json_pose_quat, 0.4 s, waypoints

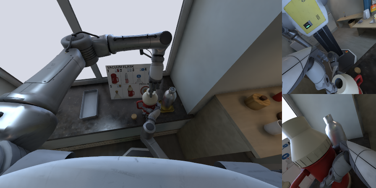R 516 -45 99, 81 39 -44, 43 -90 -1, 94, tips 9 -7 134, 25 104 137, 7 103 136, -11 101 131. L 494 -34 322, -5 4 -100, 100 0 -5, 59, tips 10 1 134, 16 -102 136, 7 -47 80, -11 -43 71. Base. Head 3 54. Camera 127 4 771, 58 3 -81, 5 -100 0
{"right": {"position": [0.516, -0.045, 0.099], "rotation": [0.120, -0.828, -0.187, -0.516], "gripper": 0.094, "thumb": [0.009, -0.007, 0.134], "index": [0.025, 0.104, 0.137], "middle": [0.007, 0.103, 0.136], "ring": [-0.011, 0.101, 0.131]}, "left": {"position": [0.494, -0.034, 0.322], "rotation": [0.033, -0.708, -0.705, 0.003], "gripper": 0.059, "thumb": [0.010, 0.001, 0.134], "index": [0.016, -0.102, 0.136], "middle": [0.007, -0.047, 0.080], "ring": [-0.011, -0.043, 0.071]}, "base": [0.000, 0.000, 0.000], "head": [0.054, 0.943]}

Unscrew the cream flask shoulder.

{"right": {"position": [0.515, -0.045, 0.100], "rotation": [0.119, -0.827, -0.187, -0.516], "gripper": 0.080, "thumb": [0.002, 0.032, 0.135], "index": [0.024, 0.090, 0.139], "middle": [0.006, 0.088, 0.135], "ring": [-0.010, 0.095, 0.132]}, "left": {"position": [0.515, -0.038, 0.307], "rotation": [0.001, -0.830, -0.558, -0.001]}}
